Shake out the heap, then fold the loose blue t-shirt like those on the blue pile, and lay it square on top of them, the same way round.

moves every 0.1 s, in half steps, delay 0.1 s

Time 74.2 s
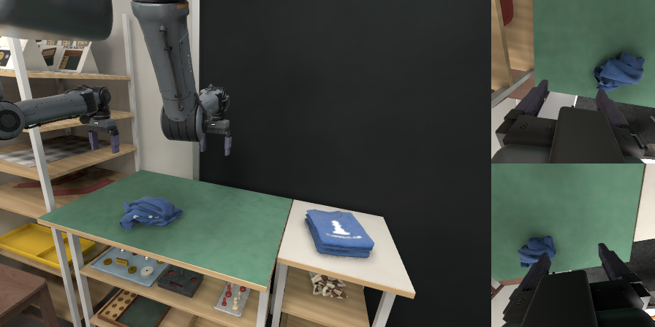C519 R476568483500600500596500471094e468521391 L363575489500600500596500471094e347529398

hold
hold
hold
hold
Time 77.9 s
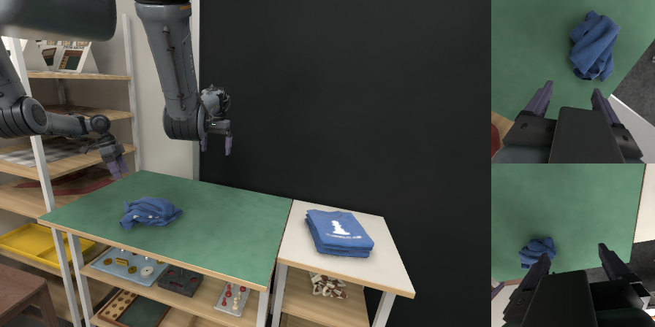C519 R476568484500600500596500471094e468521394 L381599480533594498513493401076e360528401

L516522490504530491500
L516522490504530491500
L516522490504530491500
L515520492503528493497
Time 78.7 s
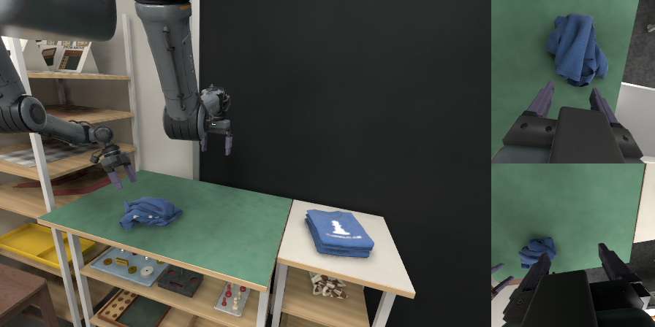C519 R476568484500600500596500471094e468521394 L387607476540591487471500404070e353528409

hold
R500504500
R500512500e500512500 L500498500e510512498
R500520500e500524500 Le517522497
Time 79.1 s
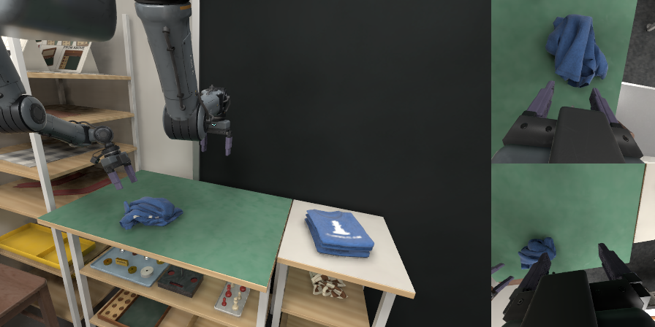C519 R476569484500600500596500471094e468521394 L387607476541591487471500404070e353528409

R500526500e500530500 Le521528501
R500528500e500530500 Le522528504
R500528500e500530500 L502502501e524524505
R500522500e500524500 Le521518508
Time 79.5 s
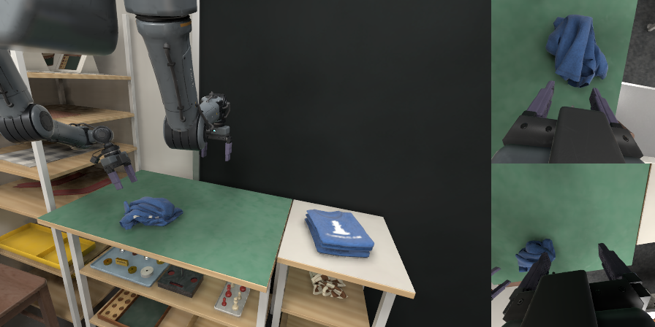C519 R476575484500600500596500471094e468527394 L387607476541591488471500404070e358533409

R500514500e500514500 L500502500
hold
L500500500
hold
hold
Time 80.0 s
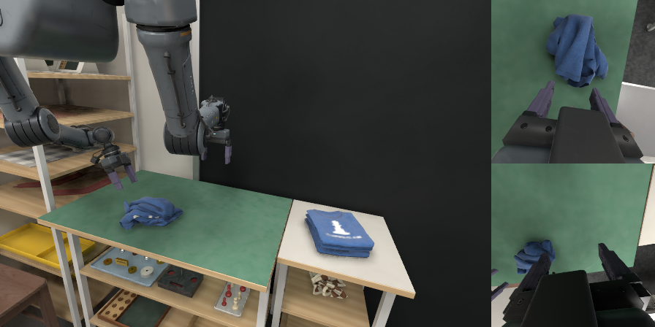C519 R476577484500600500596500471094e468530394 L387607476541591487471500404070e361536410

hold
L500508500501494498496
L501516503499486497489
L499524502500478496500
L499526506501470494482
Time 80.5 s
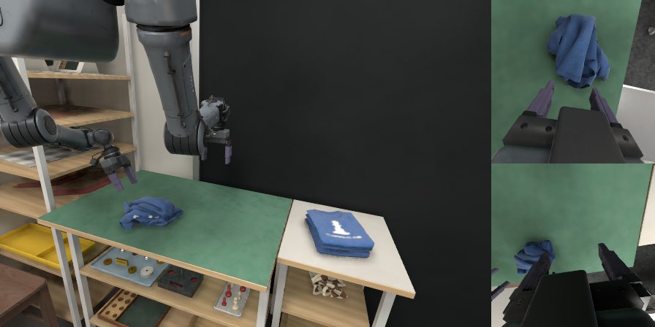C519 R476578484500600500596500471094e468530394 L387609476542590489476500403070e359537409

L500526504500468491500
L502524505500470491497
L502518505495472491500
L503514504491472491500
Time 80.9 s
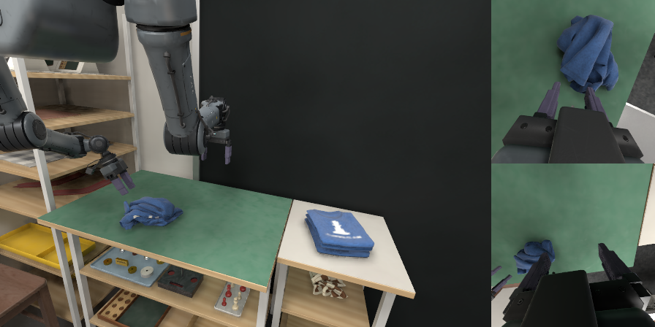C519 R476577484500600500596500471094e468530394 L387615478549587499498500400049e357538402

L505512504487474489500
L504512502486476489496
L503510504484476488500
L504510502484476488500e514496518
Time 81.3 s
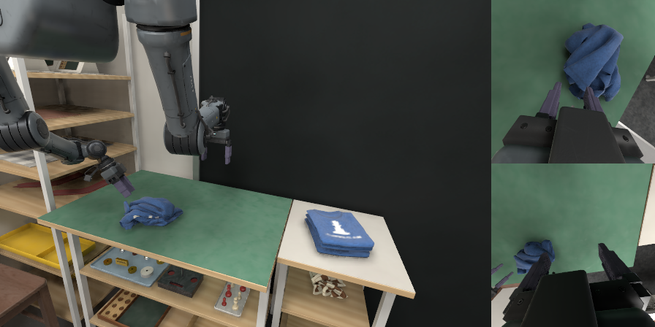C519 R476577484500600500596500471094e468530394 L388618479556583502518490402045e359537403

L504510502484476488500e515496516
L504510502484476488497
L503508504484476488507
L503508504484476488500
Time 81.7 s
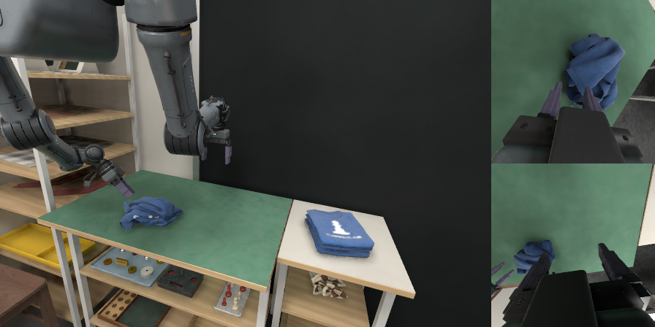C519 R476578484500600500596500471094e468530394 L389620479563577503534475410042e361537407

L503508504484478488500
L501508503484478488497
L502506505484476488500
L503506504483476490505
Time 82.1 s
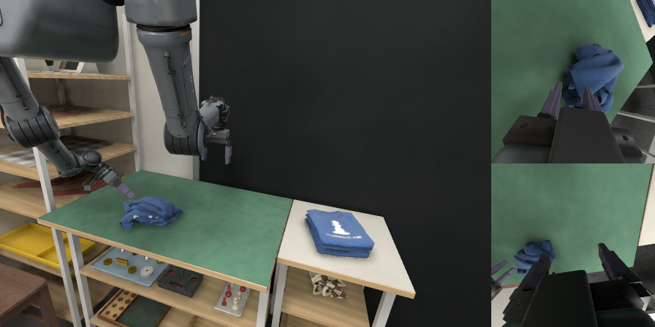C519 R476577484500600500596500471094e468530394 L389622480570571505547460421042e361536411

L503506504483476490500
L503506504484476488500
L503506504484476488500
L503504504484476488497
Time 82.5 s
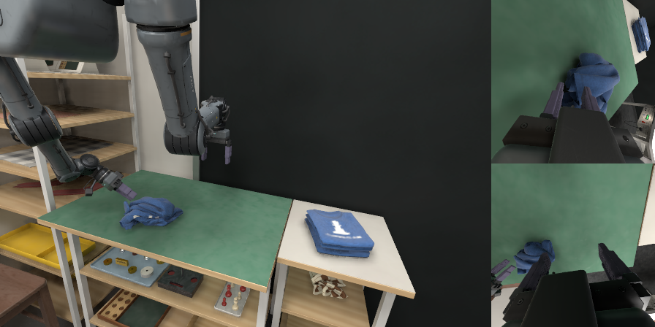C519 R476577484500600500596500471094e468530394 L390623481575566510556446437037e361535413

L503502504484476488507
L502502505484476488500
L504502506484476488500
L502502505486478489497
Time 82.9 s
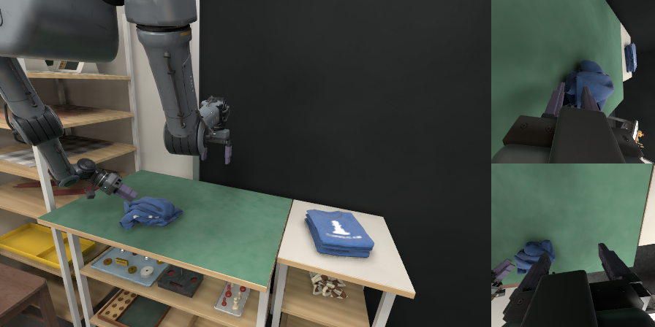C519 R476578484500600500596500471094e468530394 L391624482579560516560433456034e361535415

L503502504484478488500
L503500504484476488496
L503500504489482490506
L503500504492488494500
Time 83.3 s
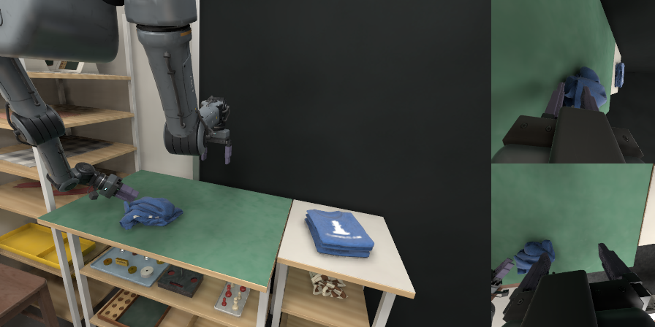C519 R476578484500600500596500471094e468530394 L391624483581555523559423476032e361535415

Le511498501
hold
hold
L499500497500500500500
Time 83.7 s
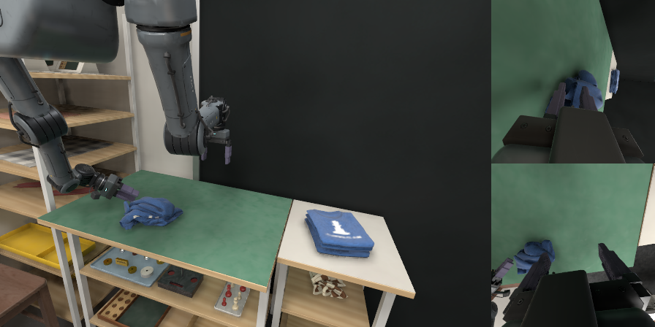C519 R476578484500600500596500471094e468531394 L391624483581553526558421482030e363535415

hold
hold
hold
L507502499
L516504499
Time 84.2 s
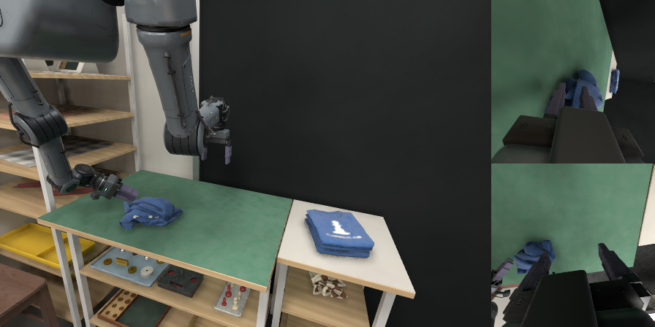C519 R476577484500600500596500471094e468530394 L391624483581553526558421482030e363535415

L523506498
L528506498
L529506496
L529506496
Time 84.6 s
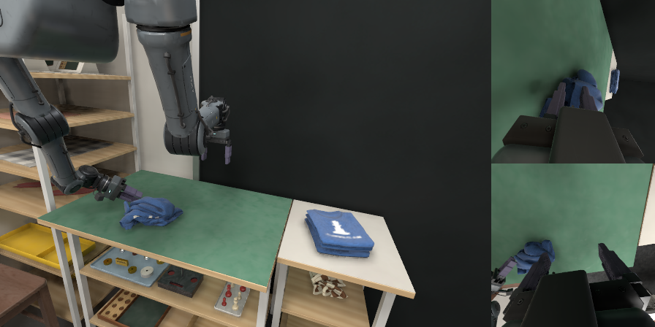C519 R476578484500600500596500471094e468530394 L396625483581553526558420482030e364534414

L528506498
L528506498
L523504498500498500500
L516502499e497502496
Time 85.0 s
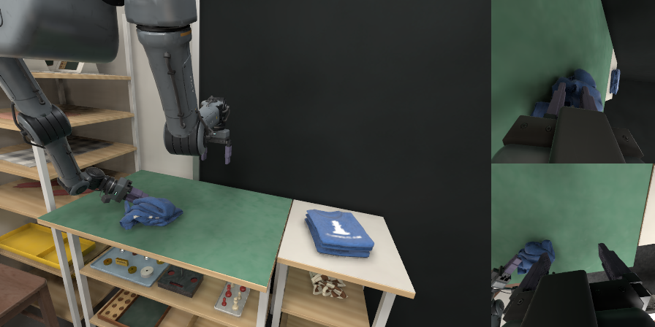C519 R476578484500600500596500471094e468530394 L402627482581553526558421482030e367534414

L507502499
hold
L500500500
hold
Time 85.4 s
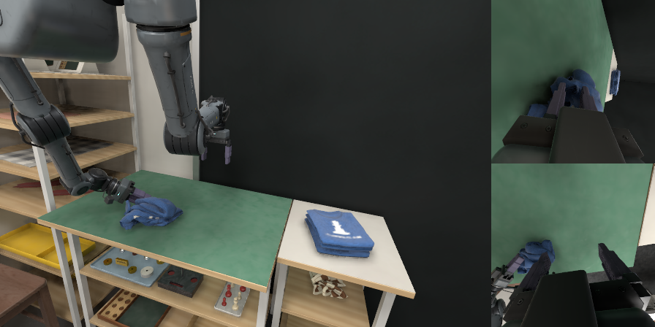C519 R476578484500600500596500471094e468530394 L405627482581553526558420483030e366534413

hold
L500500500498500499490
L500500500498500499490
L500500500500500500490
L500500500502500501490
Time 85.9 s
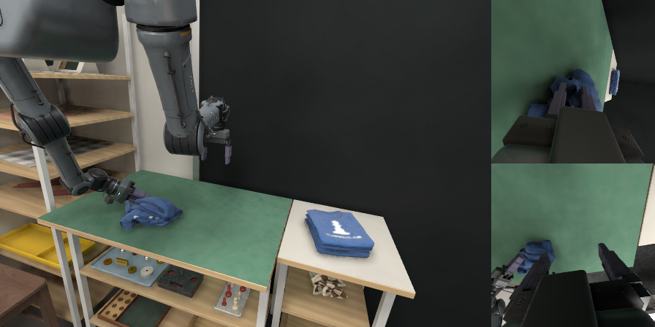C519 R476578484500600500596500471094e468530394 L405627482581553526558420483021e366534413

L500500500500500500490
L500500500500500500490
L500500500500500500490
L501500498500500500494
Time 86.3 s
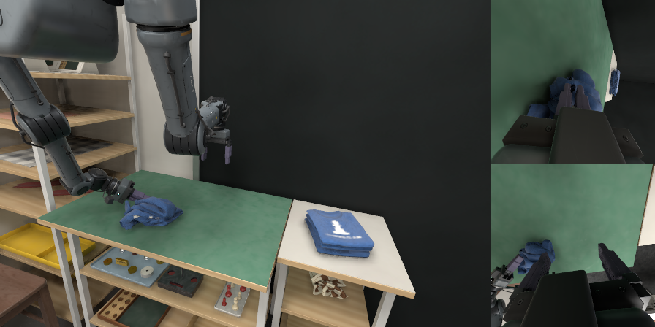C519 R476578484500600500596500471094e468530394 L405627482581553526558420483010e366534413

L500500500500500500495
L500500500500500500495
L500500500500500500495
L500500500
hold
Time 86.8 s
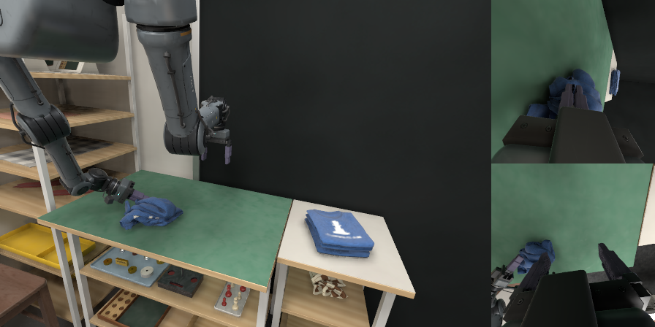C519 R476578484500600500596500471094e468530394 L405627482581553526558420483007e366534413

hold
hold
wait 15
Le483504498
Le469508496
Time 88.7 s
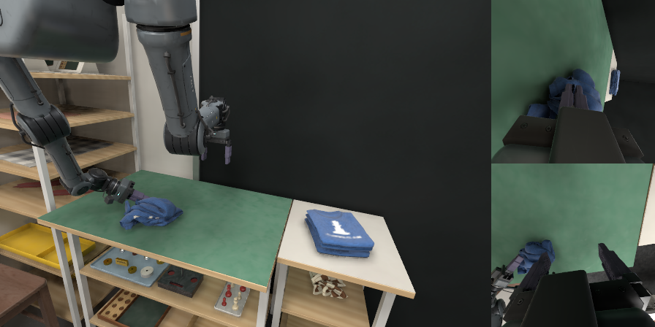C519 R476578484500600500596500471094e468530394 L405627482581553526558420483007e366534413

Le466508497
Le468506498
Le469506501
Le469504501
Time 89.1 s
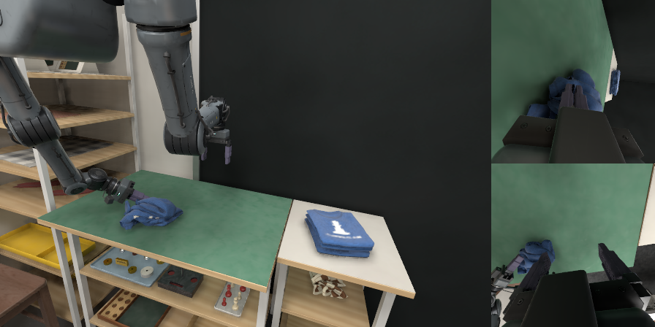C519 R476577484500600500596500471094e468530394 L405627482580553526558420483007e359536412

Le469504501
Le471502501
Le472502502
Le472500502
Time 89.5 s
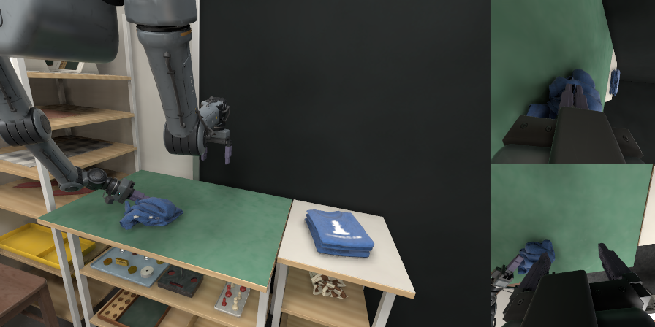C519 R476578484500600500596500471094e468530394 L405627482581553526558420483007e353537412

Le472500502
Le474500503
L500496500e474500499
L502478501e480506477
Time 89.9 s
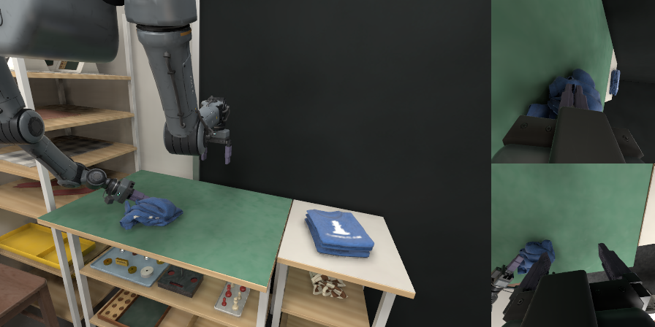C519 R476578484500600500596500471094e468530394 L405627482581553526558420483007e347537413

L504456500
L512432499
L514412498
L513406502505502504500
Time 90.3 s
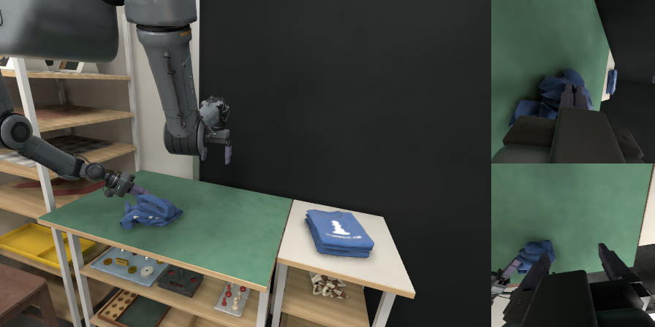C519 R476578484500600500596500471094e468530394 L406618481581553526558420483007e345538403

L513410502509504509500
L514414502514504513500
L514416502519506520500
L513416504523506522500
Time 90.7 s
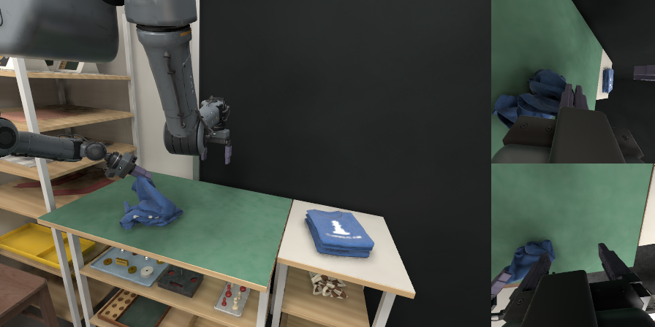C519 R476577484500600500596500471094e468530394 L409598482577557528563426477007e346539391

L515418505523506522500
L516418503520506523500
L515418505520506523500e510498485
L513420504523506522500e509500491
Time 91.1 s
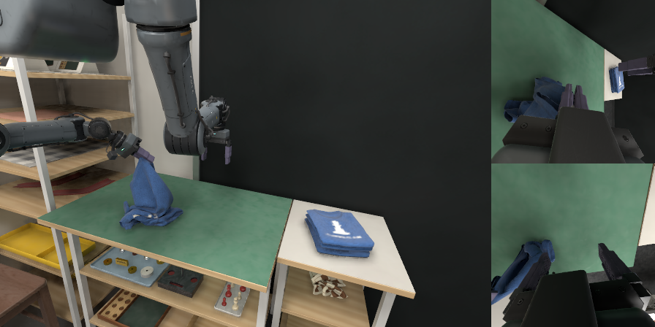C519 R476578484500600500596500471094e468530394 L412579482568565535574443463007e347538384

L513418504523506522500e504500497
L513416506522506524500
L513414506522506524500
L513412506520504518500
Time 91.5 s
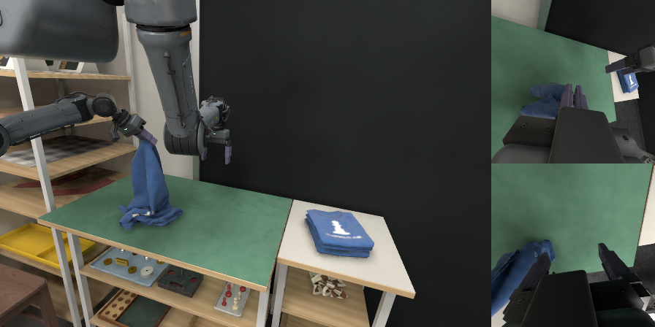C519 R476577484500600500596500471094e468530394 L415560483557570543580465451007e348538384

L511410505517500515500e517502519
L511408505514498511500e533500520
L513406504514500509500
L513404506514500509500
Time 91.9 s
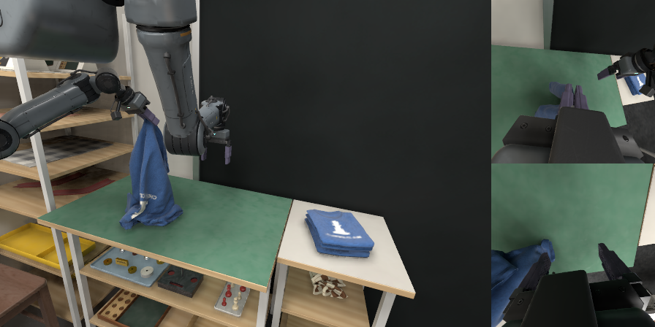C519 R476578484500600500596500471094e468530394 L417540484549570552583482447007e352539388

L511404505514498509500
L509402504514498509500
L508404506514498509500
L509422504513498506500e514494549
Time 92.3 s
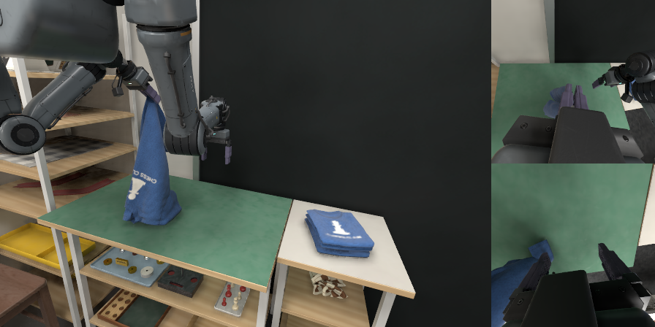C519 R476578484500600500596500471094e468530394 L420518485544567560584493446007e364537395

L505446504509500504500e501496540
L499472502e506496520
Le504498506
hold
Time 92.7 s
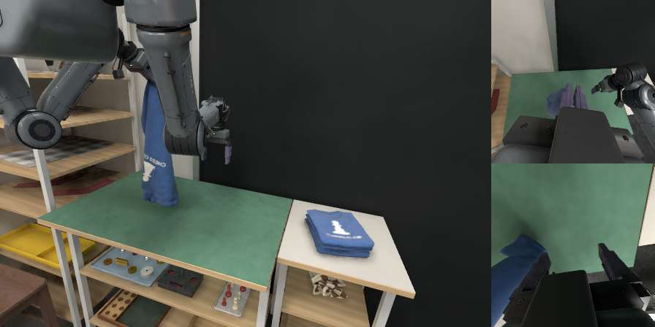C519 R476578484500600500596500471094e468530394 L421505486541564565584500446007e367536403

L500500500
hold
R500496500 L500498500
R500486500e500486500 L500488500e501486503
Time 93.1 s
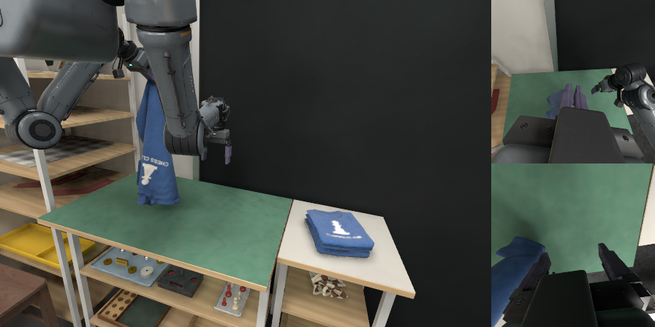C519 R476577484500600500596500471094e468530394 L421505486541564565584500446007e367536403

R500472500e500468500 L500470500e498468504
R500458500e500458500 L500456500e501458503
R500450500e500458500 L500450500e513456502
R500452500e499460502 L500452500e514456502
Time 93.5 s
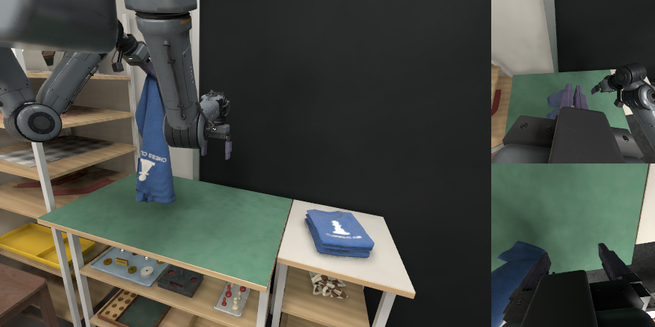C519 R476571484500600500596500471094e468525394 L421499486541564565584500446007e368530403

R502458501e500460500 L500458500e504460502
R500462500e500460500 L500460500e499460502
R500462500e500460500 L500462500e499460502
R500462500e500460500 L500462500e500460500
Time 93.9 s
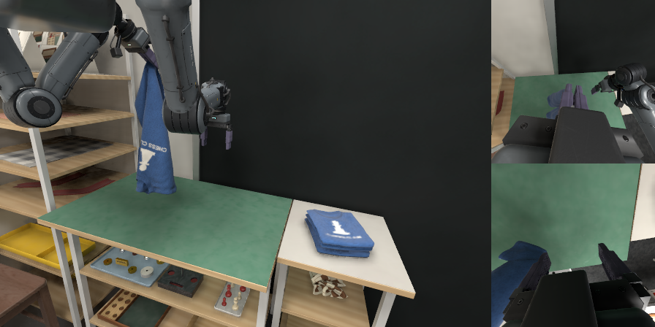C519 R476561484500600500596500471094e468516394 L421489486541564565584500446007e369521403

R500462500e500460500 L500462500e499460502
R500470500e500460500 L500468500e491462500
R500484500e500470500 L500484500e485474499
Le491490500
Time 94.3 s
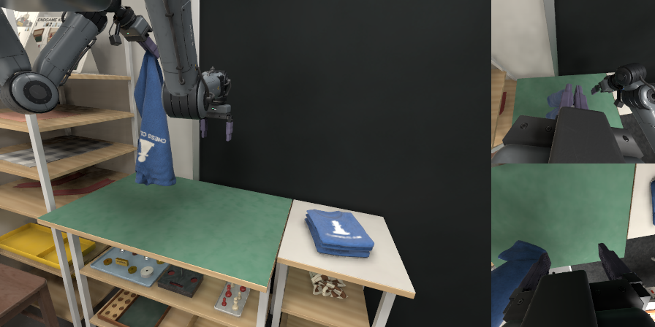C519 R476553484500600500596500471094e468507394 L421481486541564565584500446007e368512403

hold
L500498500
hold
hold
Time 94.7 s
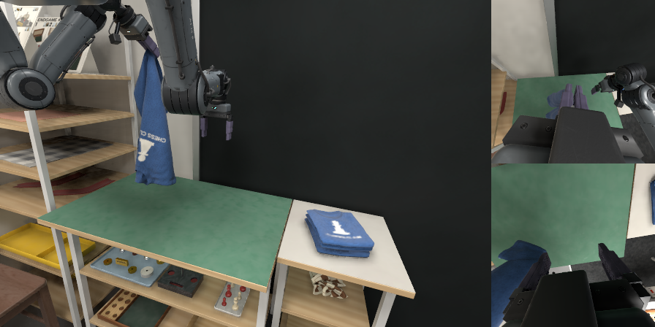C519 R476553484500600500596500471094e468506394 L421481486541564565584500446007e367511403

hold
hold
hold
hold
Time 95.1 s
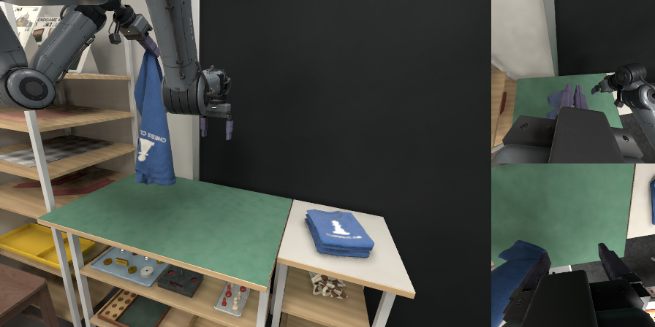C519 R476553484500600500596500471094e468506394 L421481486541564565584500446007e367511403

hold
hold
hold
hold
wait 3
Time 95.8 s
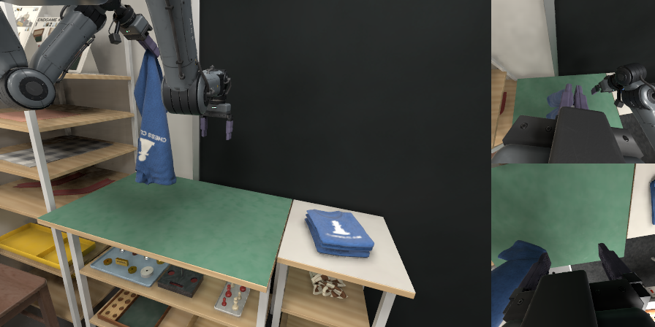C519 R476553484500600500596500471094e468506394 L421481486541564565584500446007e367511403

hold
hold
hold
hold
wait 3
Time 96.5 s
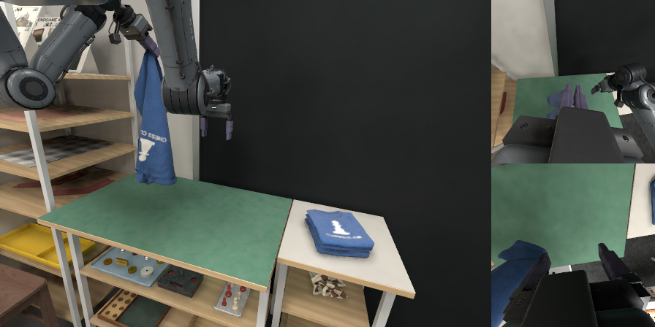C519 R476553484500600500596500471094e468506394 L421480486541564565584500446007e367511403

hold
hold
hold
hold
hold
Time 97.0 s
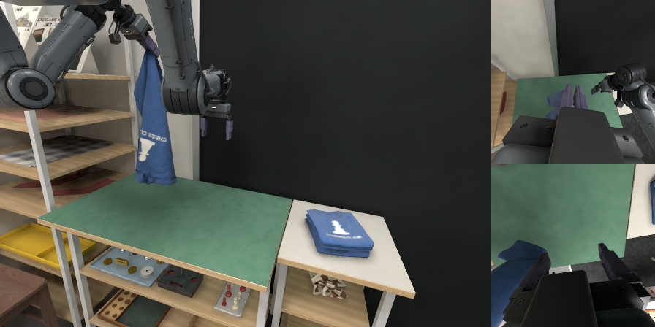C519 R476553484500600500596500471094e468506394 L421480486541564565584500446007e367511403

hold
hold
hold
hold
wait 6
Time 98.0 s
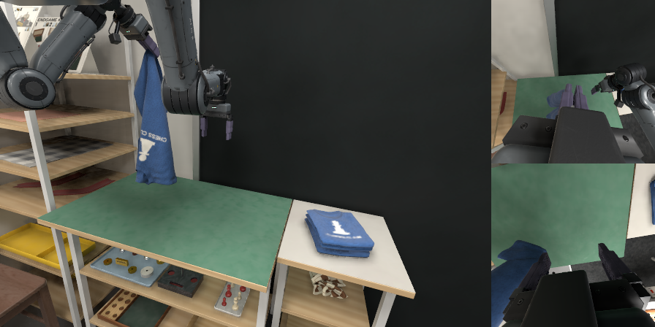C519 R476553484500600500596500471094e468506394 L421480486541564565584500446007e367511403

hold
hold
hold
hold
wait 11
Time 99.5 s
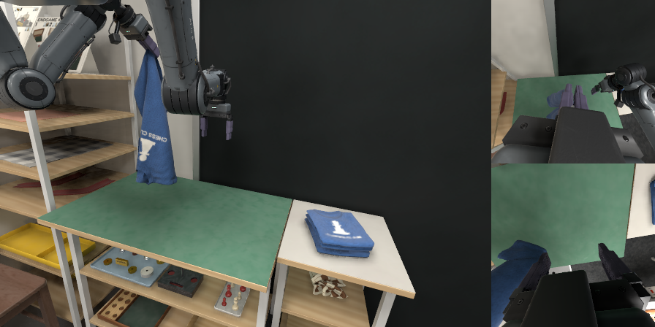C519 R476553484500600500596500471094e468506394 L421480486541564565584500446007e367511403

hold
hold
hold
hold
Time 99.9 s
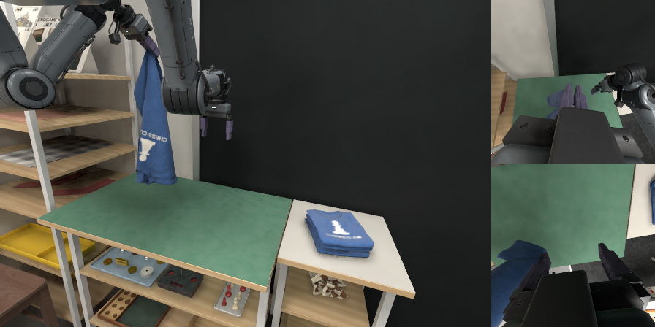C519 R476553484500600500596500471094e468506394 L421480486541564565584500446007e367511403

hold
hold
hold
hold
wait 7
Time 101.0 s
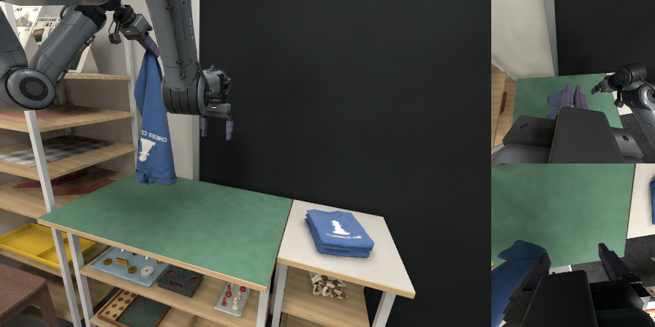C519 R476553484500600500596500471094e468506394 L421480486541564565584500446007e367511403

hold
hold
hold
hold
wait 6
